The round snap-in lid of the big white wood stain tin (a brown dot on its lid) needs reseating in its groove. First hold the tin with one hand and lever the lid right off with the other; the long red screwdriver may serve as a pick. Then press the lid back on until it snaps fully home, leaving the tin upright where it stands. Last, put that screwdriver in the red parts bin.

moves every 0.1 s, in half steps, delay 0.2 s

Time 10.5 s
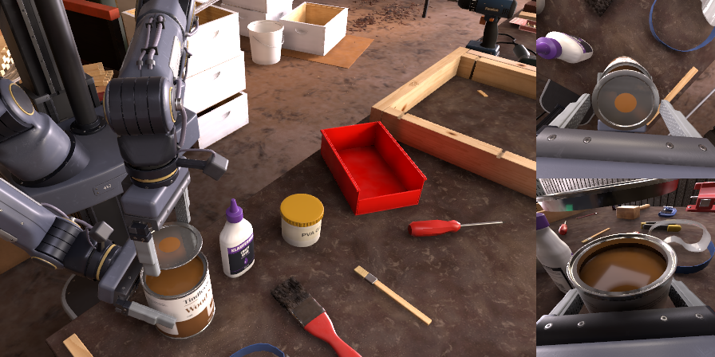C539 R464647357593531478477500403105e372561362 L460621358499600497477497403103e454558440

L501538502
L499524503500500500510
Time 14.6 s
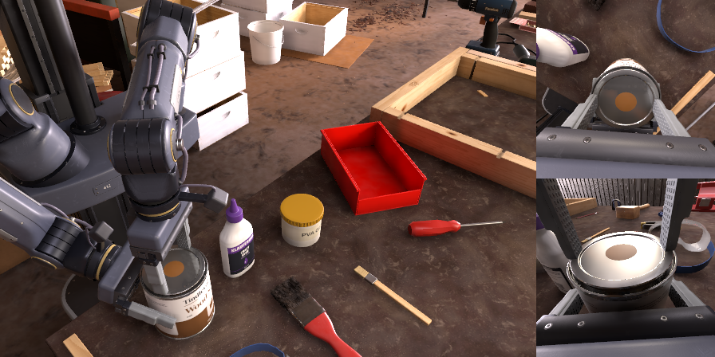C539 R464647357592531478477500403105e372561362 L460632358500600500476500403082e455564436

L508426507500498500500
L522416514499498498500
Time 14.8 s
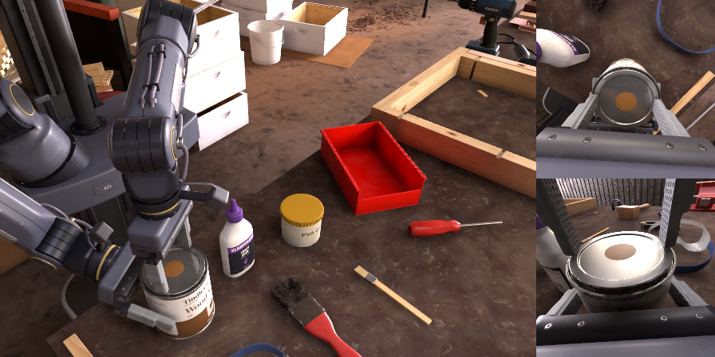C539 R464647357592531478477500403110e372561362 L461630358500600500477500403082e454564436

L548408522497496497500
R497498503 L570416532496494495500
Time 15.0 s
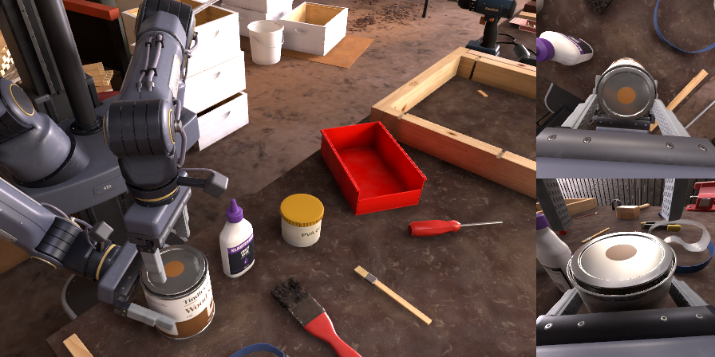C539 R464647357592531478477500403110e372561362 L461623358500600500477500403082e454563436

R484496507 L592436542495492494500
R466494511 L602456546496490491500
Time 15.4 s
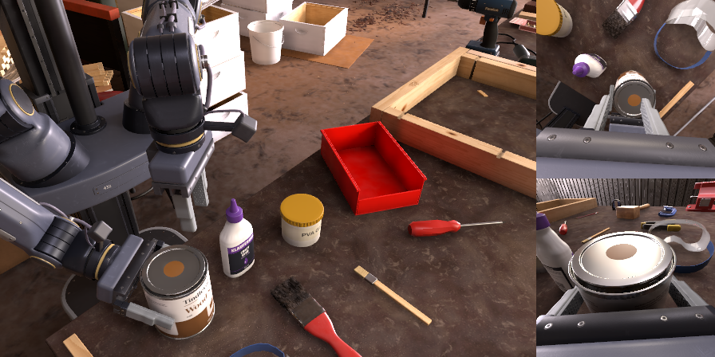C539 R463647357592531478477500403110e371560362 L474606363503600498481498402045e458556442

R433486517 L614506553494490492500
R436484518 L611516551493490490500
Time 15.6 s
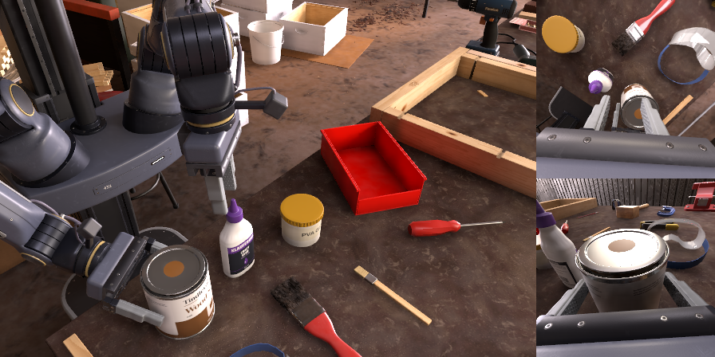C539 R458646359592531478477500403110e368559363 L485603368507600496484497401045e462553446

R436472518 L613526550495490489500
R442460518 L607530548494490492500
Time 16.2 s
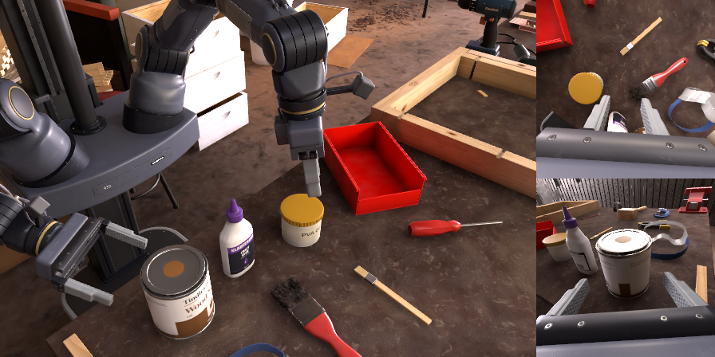C539 R439638363592531478477500403110e354547372 L520610382516598491494492400045e476550458

R486478504 L607544546493492490500
L605542547493490490500
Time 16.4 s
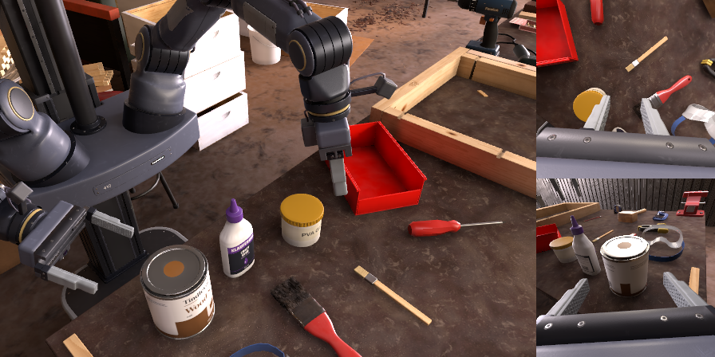C539 R434632364592531478477500403110e350542378 L531614387519598490497491400045e480551461

L604544549494490492500
L603546548494490492500
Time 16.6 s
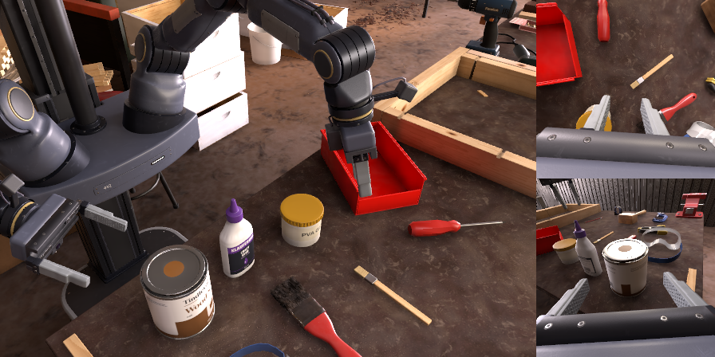C539 R433630365592531478477500403110e349539381 L542619392523597489500489401045e484554462

L596542542494492492500
L585534538496492491500
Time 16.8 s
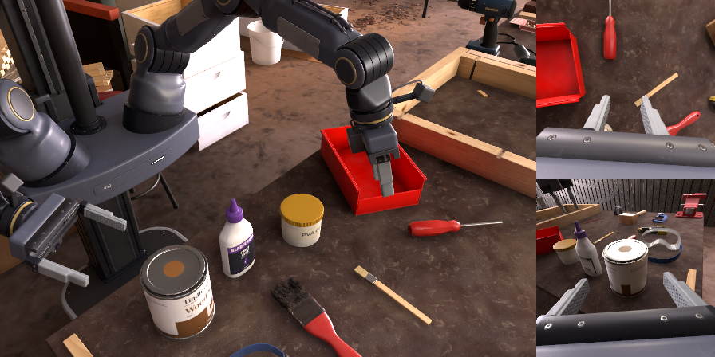C539 R433630365592531478477500403110e349539381 L550622395525596488502487401045e488557464

L566526529498494495500
L545518521498496496500
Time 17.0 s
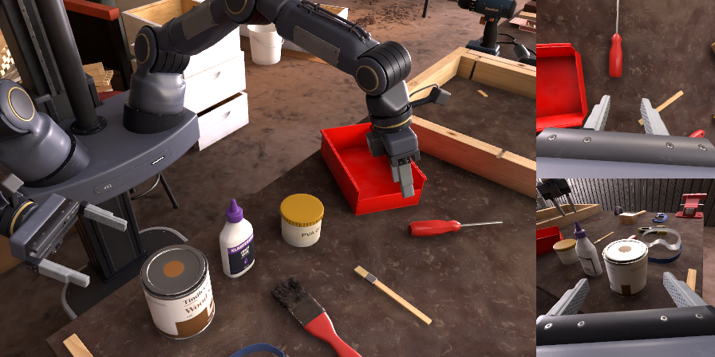C539 R433630365592531478477500403110e349539381 L563628401529595487506485401045e492562465

L523508512
L507502506
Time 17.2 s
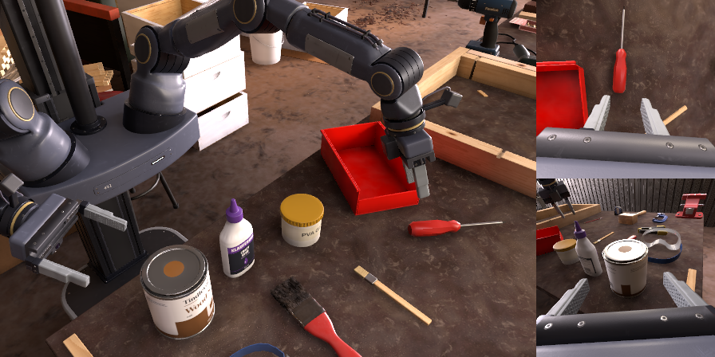C539 R433630365592531478477500403110e349539381 L570631404531594487508484402045e495566465

hold
hold
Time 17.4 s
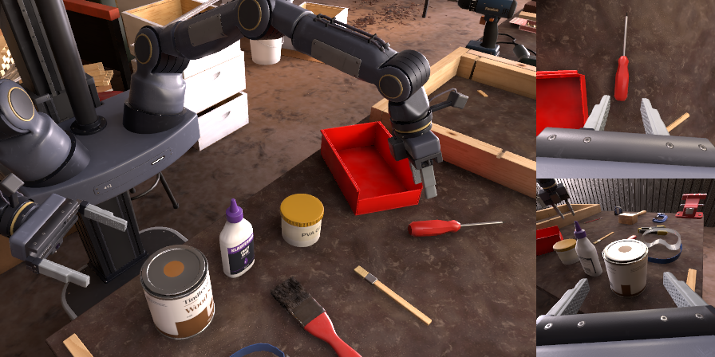C539 R433630365592531478477500403110e349539381 L573632405532594487508483402045e497568465

hold
hold
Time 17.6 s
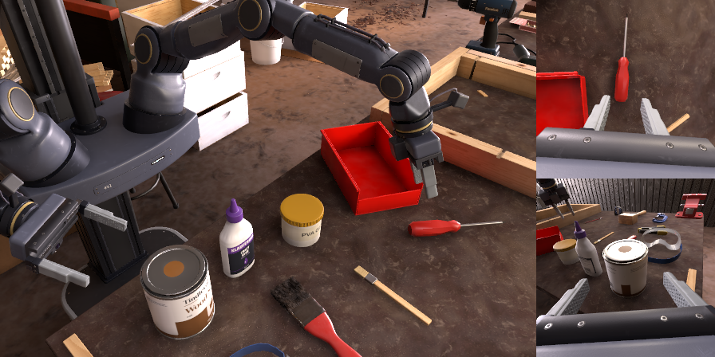C539 R433630365592531478477500403110e349539381 L573633405532594487508483402045e497569465

R498500501 L496498500
hold
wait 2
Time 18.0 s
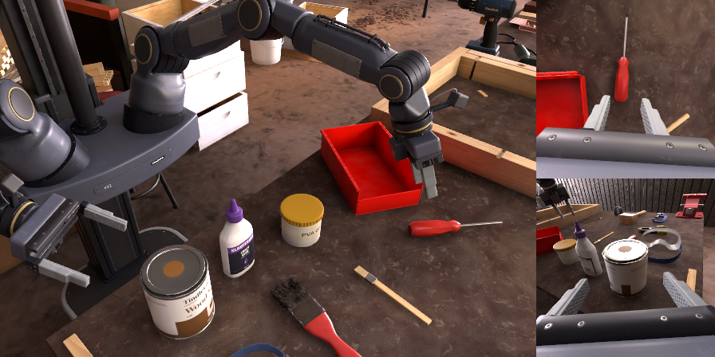C539 R433630365592531478477500403110e349539381 L573633405532594487508483402045e497568465

L503514501
L508534499497500499500
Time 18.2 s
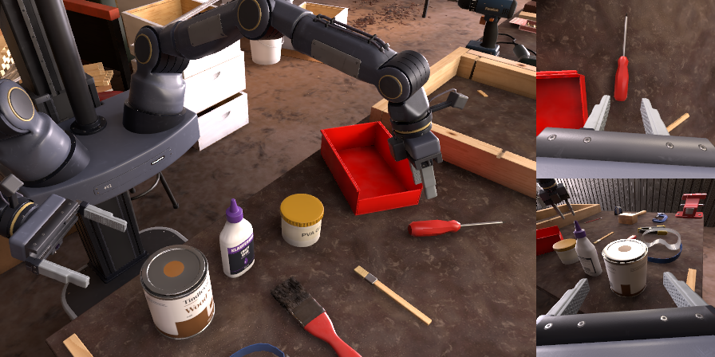C539 R433630365592531478477500403110e349539381 L573632405532594487508483402045e497568465

L513560499497498499500
L516572497
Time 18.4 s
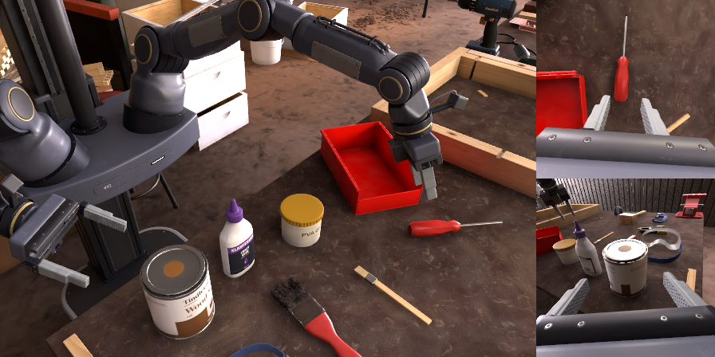C539 R433630365592531478477500403110e349539381 L573634405532594487508483402045e497569465

L516574497
L514568498
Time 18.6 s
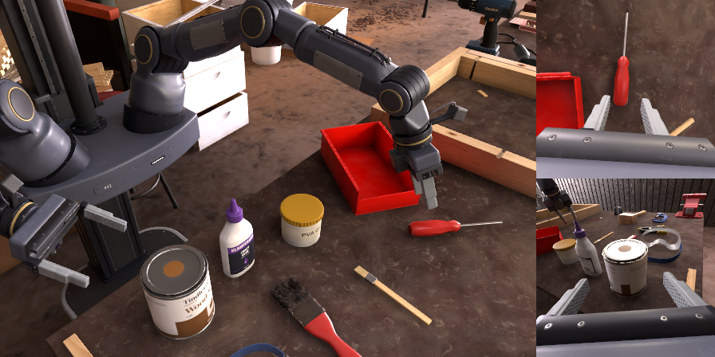C539 R433630365592531478477500403110e349539381 L575641404532594486509482402045e498572465

L511554500
L506544499
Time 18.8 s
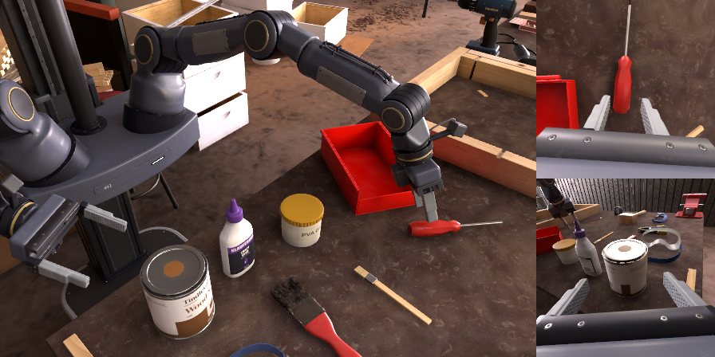C539 R433630365592531478477500403110e349539381 L577648404532594486509482402045e499578463

L505534498
L504528498
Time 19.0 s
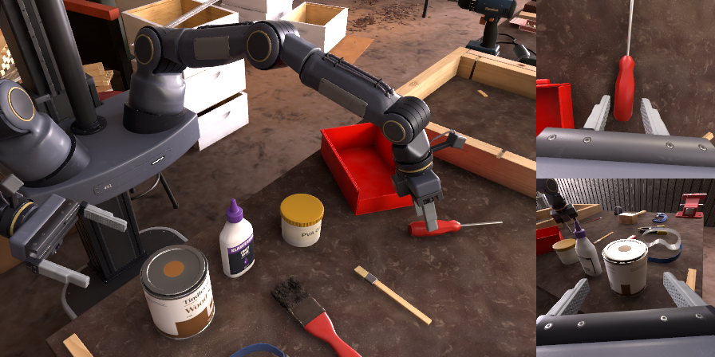C539 R433630365592531478477500403110e349539381 L578654403532594486509482402045e500583462

L503516501
hold
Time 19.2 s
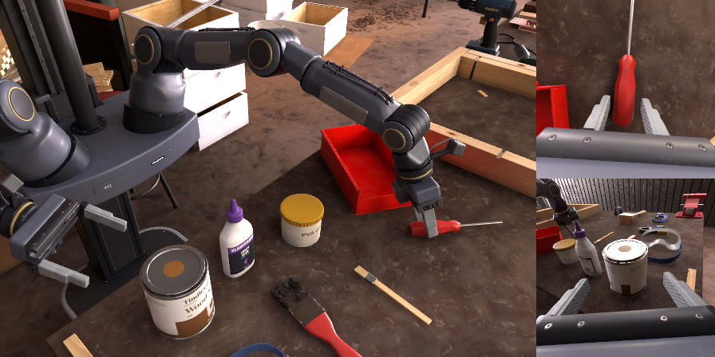C539 R433630365592531478477500403110e349539381 L579658403532594486509482402045e501586461

hold
L497498503500500500460
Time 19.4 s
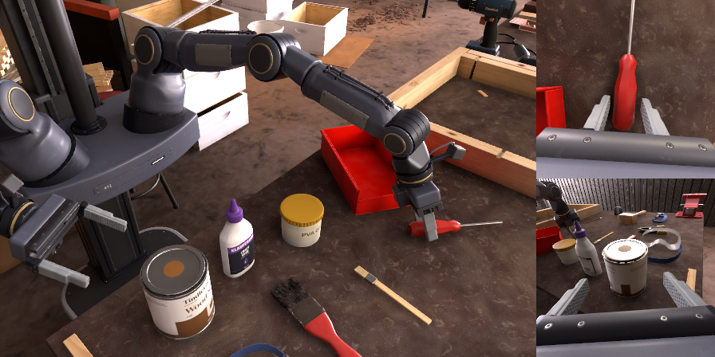C539 R433630365592531478477500403110e349539381 L579659403532594486509482402045e501588461

L497498503500500500460
L498498501500500500460
hold
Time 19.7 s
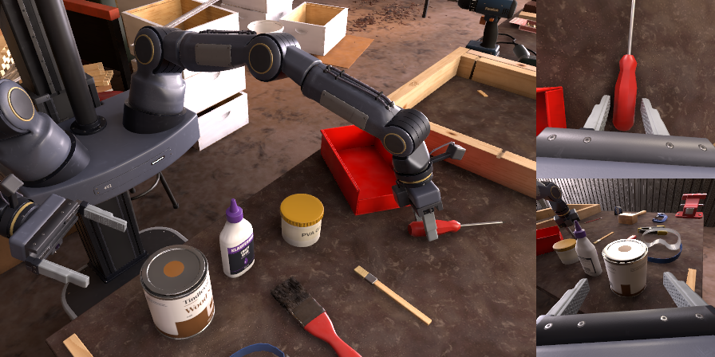C539 R433630365592531478477500403110e349539381 L579659403532594486509482402045e501588461

hold
hold
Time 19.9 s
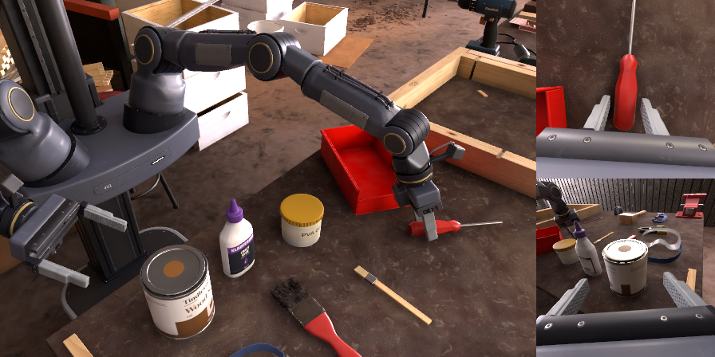C539 R433630365592531478477500403110e349539381 L579659403532594486509482402045e501588461

hold
hold
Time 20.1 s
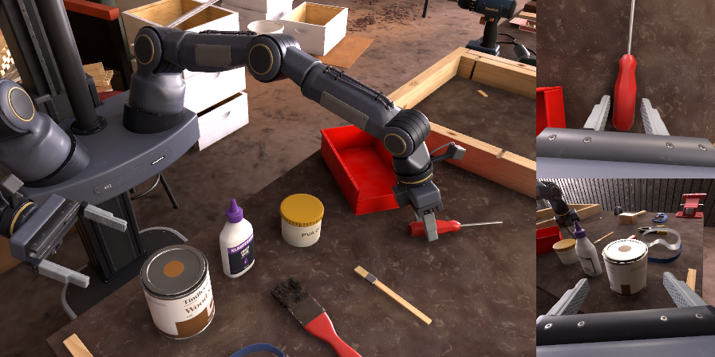C539 R433630365592531478477500403110e349539381 L579659403532594486509482402045e501589461

L497498503500500500467
hold
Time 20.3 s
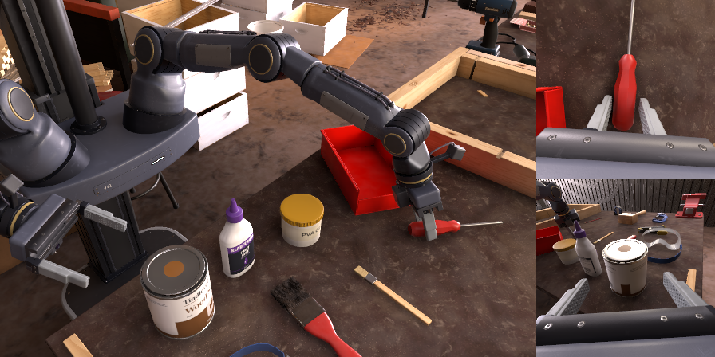C539 R433630365592531478477500403110e349539381 L579659403532594486509482402033e501589461

hold
L499498503
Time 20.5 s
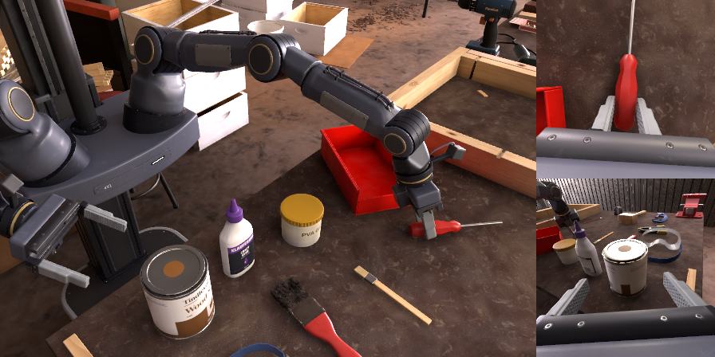C539 R433630365592531478477500403110e349539381 L579659403532594486509482402031e501588461

hold
hold
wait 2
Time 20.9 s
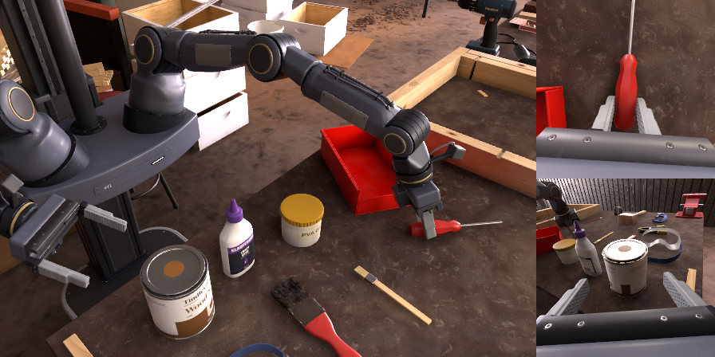C539 R433630365592531478477500403110e349539381 L579659403532594486509482402031e501588461

L499478503
L499456503
L497430503
L492420510499506498500
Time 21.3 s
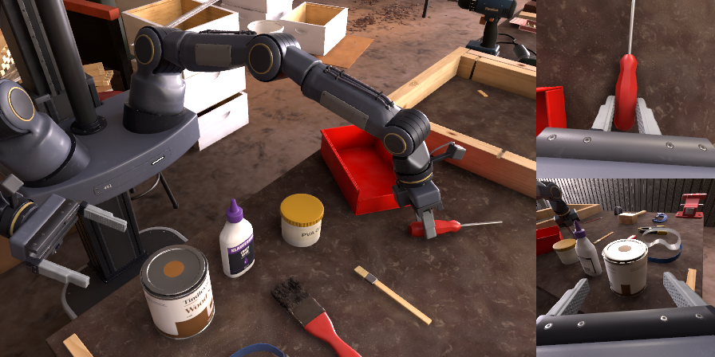C539 R433630365592531478477500403110e349539381 L579658403532594486509483402031e501588461

L486424533501520497500e501416546
L477438555503534497500e503400573
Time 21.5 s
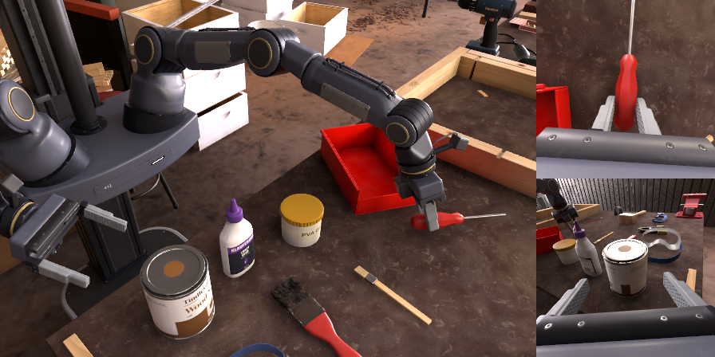C539 R433630365592531478477500403110e349539381 L579652403532594486509482402031e500585461

L468460578505548498500
L460472595507560497500
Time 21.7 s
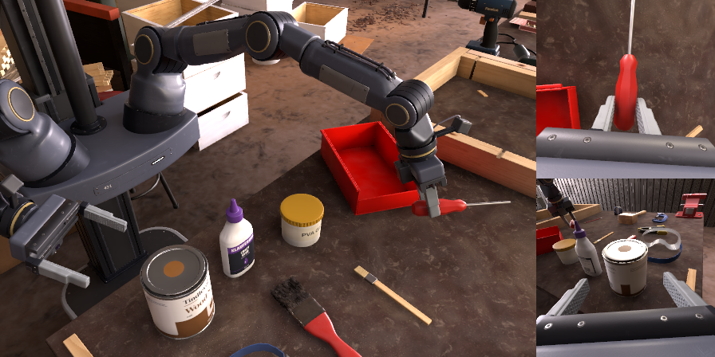C539 R433630365592531478477500403110e349539381 L578644405533593484503483402031e500576465

L457484603509566496500
L455486604508566494500
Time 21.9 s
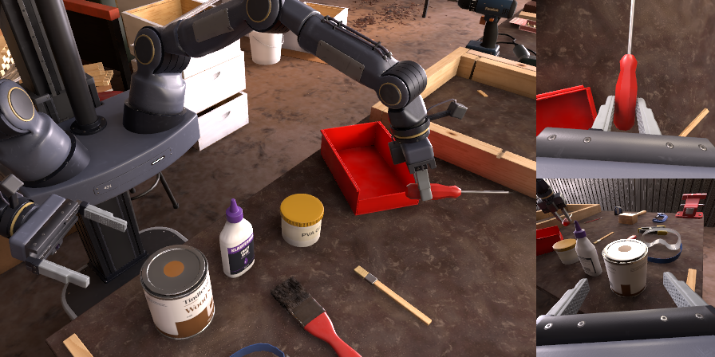C539 R433630365593531478477500403110e349539381 L575639413531593481487484402031e500565475

L454486607508568494500
L452486607507568497500
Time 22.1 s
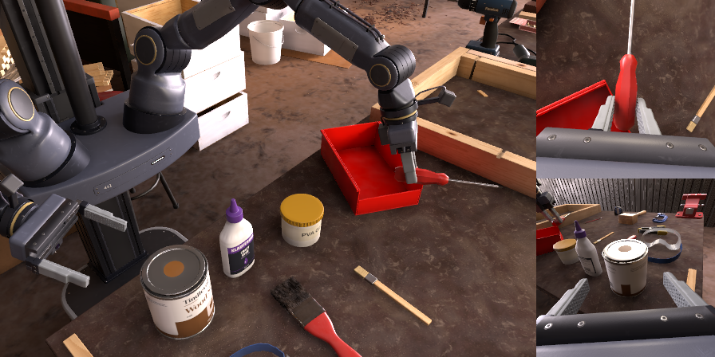C539 R433630365593531478477500403110e349539381 L571638423528593477465487407031e500557486

L452486607509570496500
L455486604507568497500
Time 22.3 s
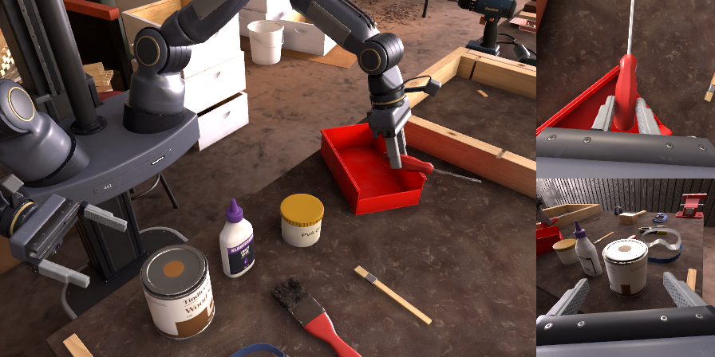C539 R433630365592531478477500403110e349539381 L566636433524593473444491418031e498551498

L456486601507564497500
L460488595507558497500
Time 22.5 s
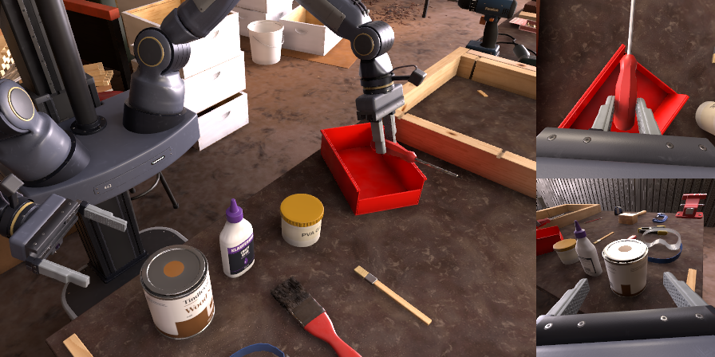C539 R433630365592531478477500403110e349539381 L563635442520594471430493429031e496548509

L467490577507550497500
L477494555504536498500
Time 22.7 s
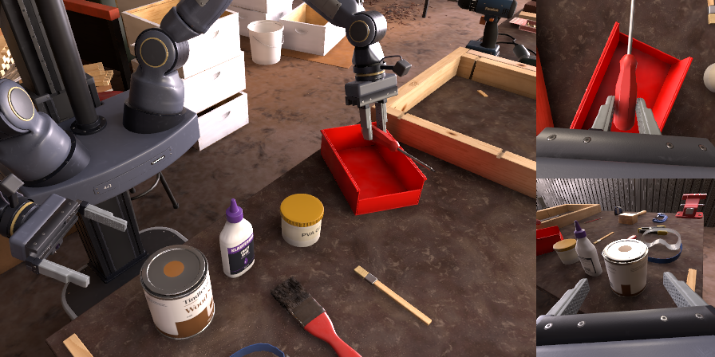C539 R433630365592531478477500403110e349539381 L557633454514594469412497452031e493546517

L487496530502520499500
L493498514
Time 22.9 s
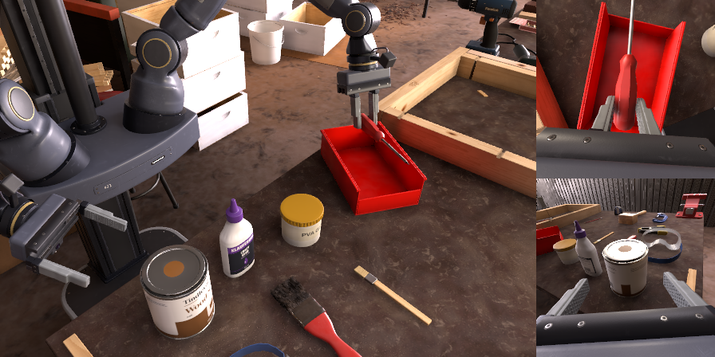C539 R433630365592531478477500403110e349539381 L554632463509595469405499469031e491544523

hold
hold
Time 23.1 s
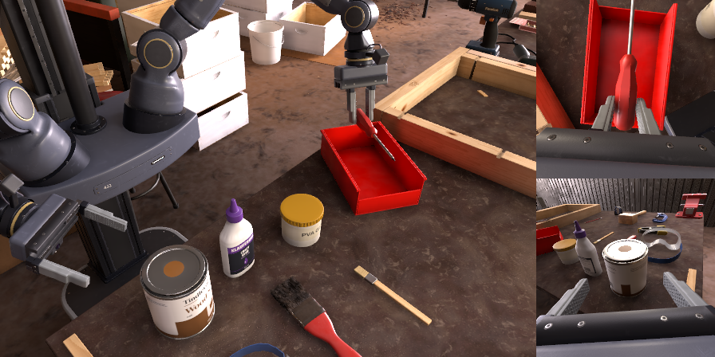C539 R433630365592531478477500403110e349539381 L552632467507595469403500477031e490544526

L498516501
L500538500
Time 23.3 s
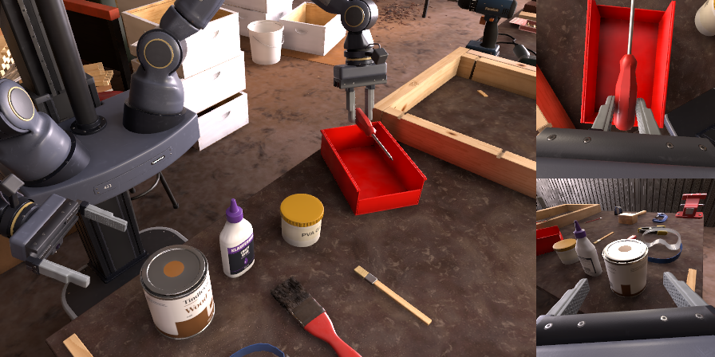C539 R433630365592531478477500403110e349539381 L552632467507595470402500478031e490544526

L498564501
L500574500
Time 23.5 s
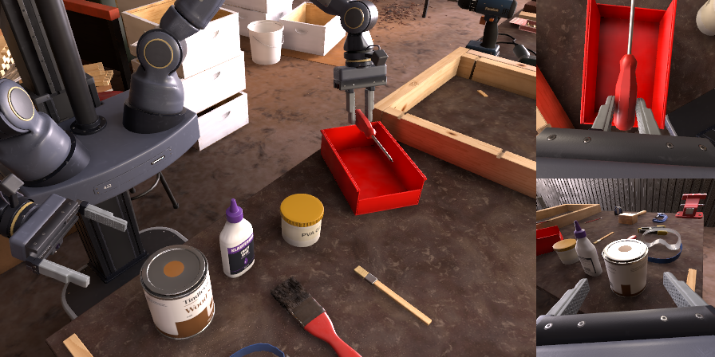C539 R433630365592531478477500403110e349539381 L552633467507595470402500478031e490544526

L498574501e531536501
L498562501
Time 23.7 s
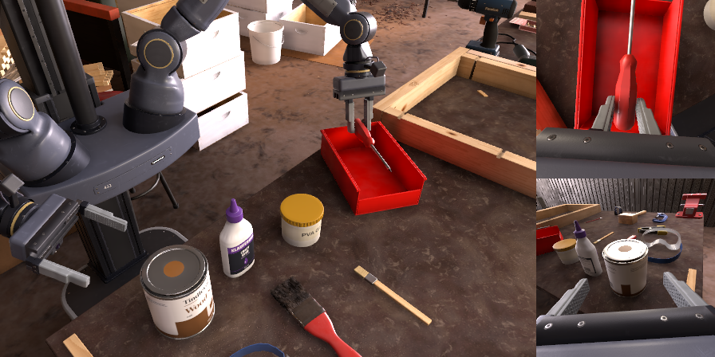C539 R433630365592531478477500403110e349539381 L552642467507595470402500478031e492546525

L498548501
L498534501
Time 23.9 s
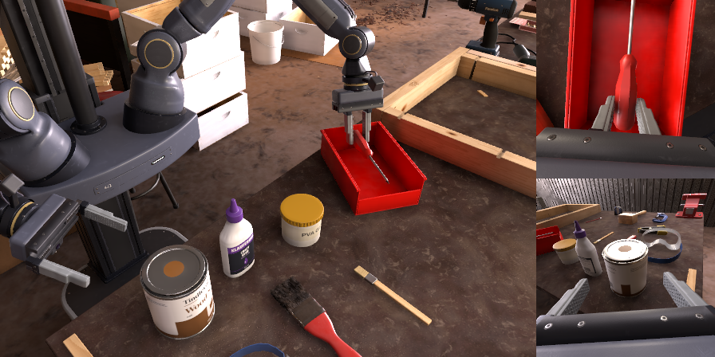C539 R433630365592531478477500403110e349539381 L552649467507595470403500478031e496550525

L498526501
L498522501
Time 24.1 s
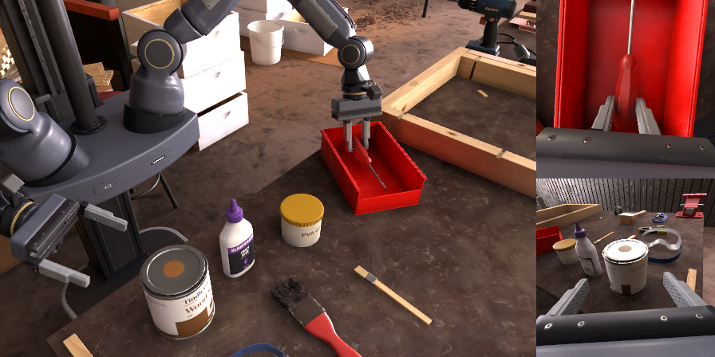C539 R433630365592531478477500403110e349539381 L552654467507595470403500478031e498553525

L498514501
hold
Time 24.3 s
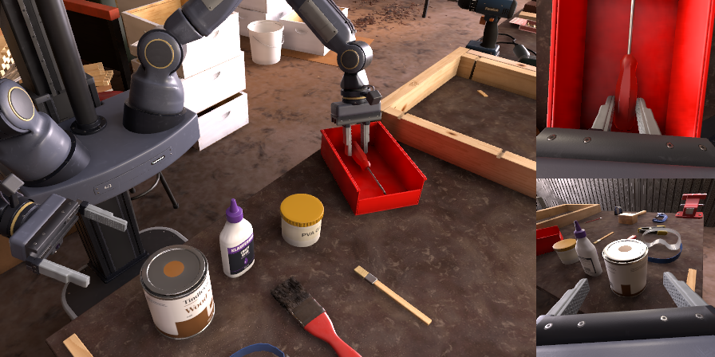C539 R433630365592531478477500403110e349539381 L552657467507595470403500478031e499554525

hold
hold
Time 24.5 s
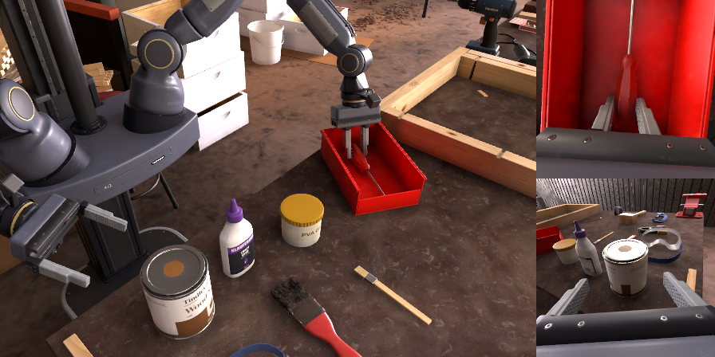C539 R433630365592531478477500403110e349539381 L552658467507595469403500478031e500555525

L498498501500500500515
hold
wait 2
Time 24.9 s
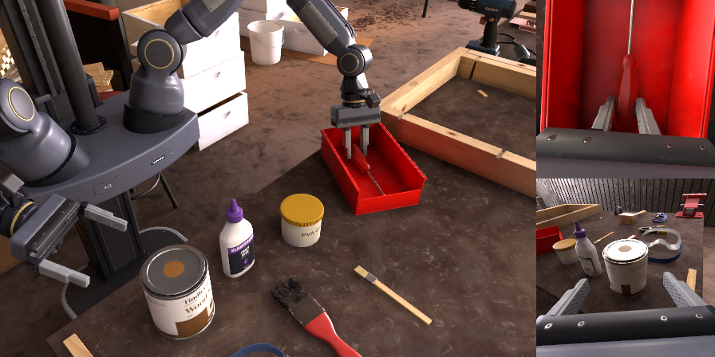C539 R433630365592531478477500403110e349539381 L552658467507595470403500478031e500555525

hold
hold
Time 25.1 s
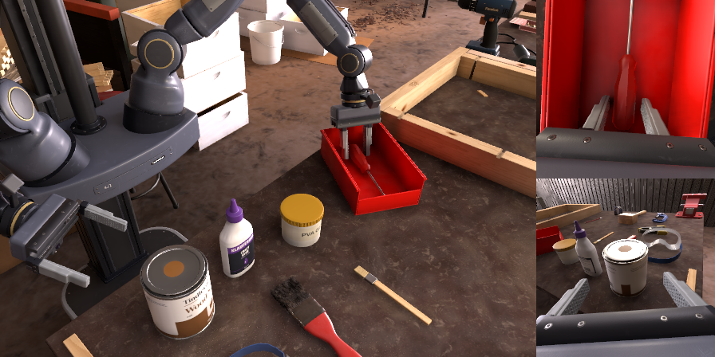C539 R433630365592531478477500403110e349539381 L552658467507595470403500478046e500555525

L498488501
L498472501
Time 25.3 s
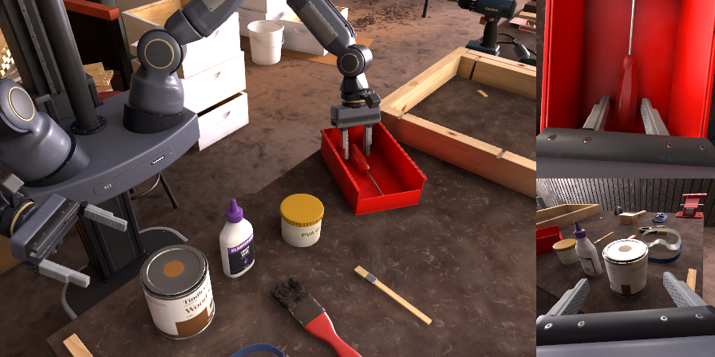C539 R433630365592531478477500403110e349539381 L552658467507595470403500478046e500555525

L498450501
L498430501
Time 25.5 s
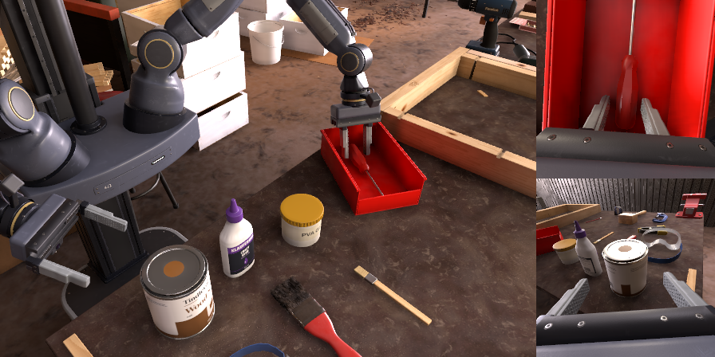C539 R433630365592531478477500403110e349539381 L552657467507595470403500478046e499555525

L496416502
L494414501
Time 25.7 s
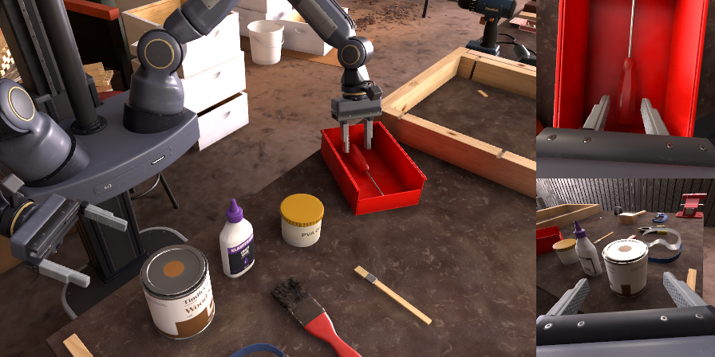C539 R433630365592531478477500403110e349539381 L552651467507595470403500478046e498553525

L486412504
L476410506
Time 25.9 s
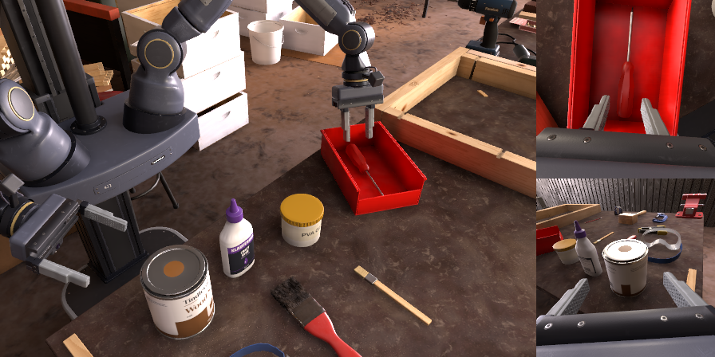C539 R433630365592531478477500403110e349539381 L552643467507595470403500478046e494549525

L467410510
L462418513
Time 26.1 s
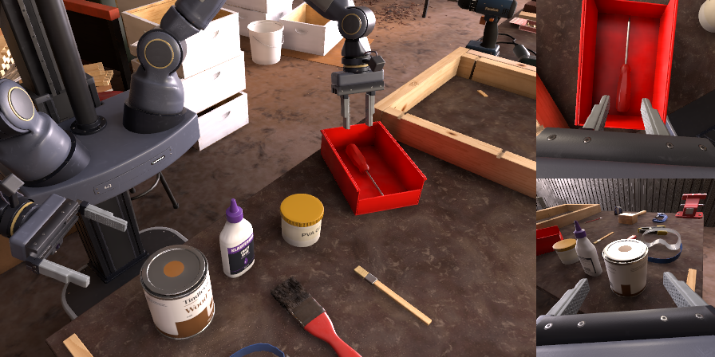C539 R433630365592531478477500403110e349539381 L551634467507595470403500478046e490545526

L466430511
L476448509
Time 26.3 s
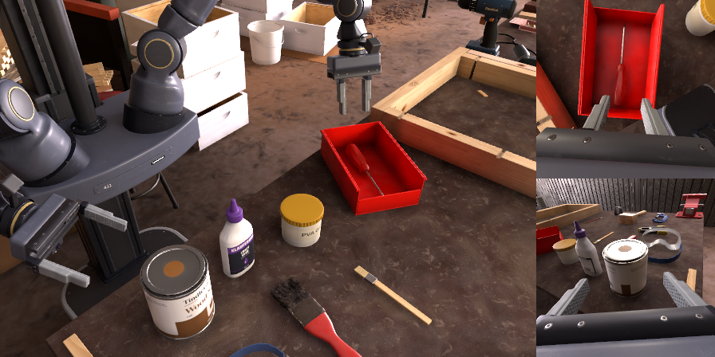C539 R433630365592531478477500403110e349539381 L547625468507595470403500478046e485540527

L485470505
L491486504
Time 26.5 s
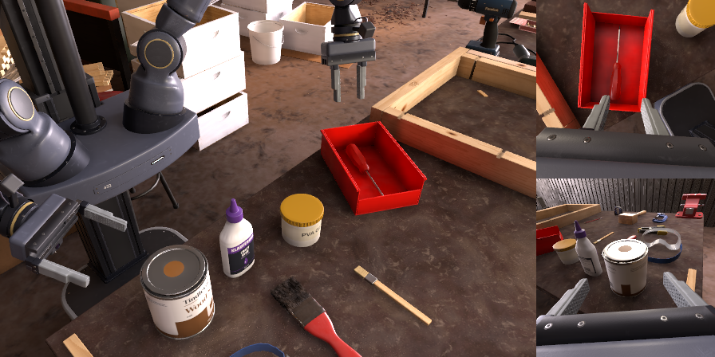C539 R433630365592531478477500403110e349539381 L544618469507595470403500478046e479536528

hold
hold
